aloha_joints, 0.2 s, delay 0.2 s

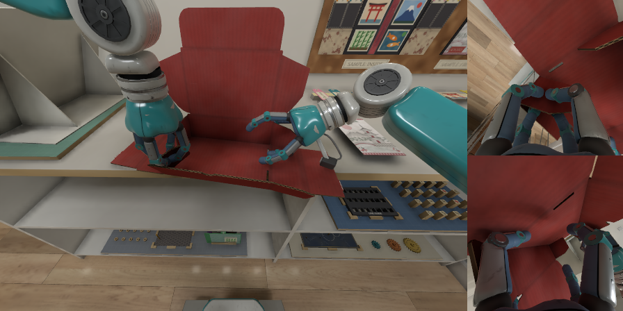R joints 22 19 -21 94 70 -72 -59, 449 -69 841, 11 80 -58, 0 59 81, 76, tips 0 -37 122, 51 0 123, 0 52 123, -60 0 122. L joints 82 41 -95 108 82 -69 -97, 386 131 850, -2 4 -100, 100 -2 -2, 2, tips 0 10 116, 12 0 119, 0 -6 118, -7 0 116. Torso joints 463. Base. Head 0 42. Camera 159 0 1063, 74 0 -67, 0 -100 0
[1.440, 0.708, -1.666, 1.878, 1.433, -1.206, -1.685, 0.02, 0.000, 0.010, 0.116, 0.012, 0.000, 0.119, 0.000, -0.006, 0.118, -0.007, 0.000, 0.116, 0.385, 0.335, -0.360, 1.647, 1.214, -1.261, -1.026, 0.60, 0.000, -0.037, 0.122, 0.051, 0.000, 0.123, 0.000, 0.052, 0.123, -0.060, 0.000, 0.122, 0.463, 0.000, 0.000, 0.000, 0.001, 0.732]

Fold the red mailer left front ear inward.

[1.453, 0.659, -1.674, 1.872, 1.415, -1.184, -1.982, 0.00, 0.000, 0.001, 0.111, -0.011, 0.000, 0.101, 0.000, 0.012, 0.101, 0.010, 0.000, 0.103, 0.380, 0.323, -0.369, 1.619, 1.222, -1.254, -1.053, 0.75, 0.000, -0.055, 0.123, 0.052, 0.000, 0.123, 0.000, 0.052, 0.123, -0.052, 0.000, 0.123, 0.463, 0.000, 0.000, 0.000, 0.001, 0.731]
